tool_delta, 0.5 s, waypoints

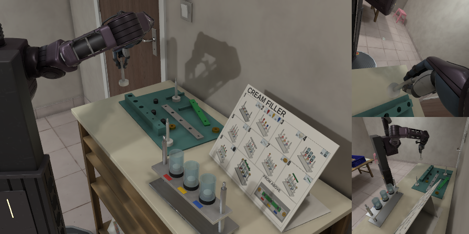R -216 596 1373, 0 100 -1, -96 0 29, 5, tips 13 30 104, 20 48 106, 5 46 105, -8 34 50, -18 34 45. Base. Camera 862, 0 52 85, 100 1 0

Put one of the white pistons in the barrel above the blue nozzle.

R503497500500499500495t501506498i499494498m500499499r500500500l500500500 B390432465
